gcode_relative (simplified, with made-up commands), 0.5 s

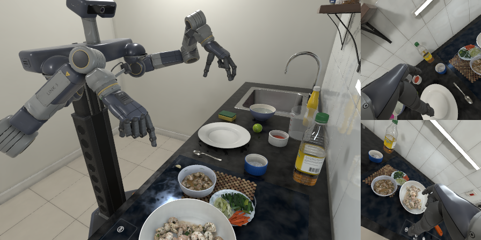R 510 -298 1193, 0 0 -100, 100 2 0, 68, tips 15 -10 124, 16 102 124, 6 44 74, -10 40 67, -21 39 59. L 573 151 1269, 0 0 -100, -100 2 0, 96, tips 15 11 123, 24 -103 125, 6 -105 125, -10 -40 67, -21 -39 60. Camera 869 -662 1489, -46 77 -44, 87 50 -3

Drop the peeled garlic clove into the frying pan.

T1 G91 G1 X-2.9 Y48.7 Z-35.9 A0.0 B-0.3 C14.8 S30.6
T1 M100 (thumb) 0.2 19.1 -16.8
T1 M100 (index) 0.5 -21.8 -17.3
T2 G91 G1 X-8.1 Y-11.3 Z-40.8 A-0.3 B0.0 C-19.2 S78.1
T2 M100 (thumb) 0.0 -8.8 0.5
T2 M100 (index) -0.1 5.1 0.1
T2 M100 (middle) -0.1 6.4 -0.1
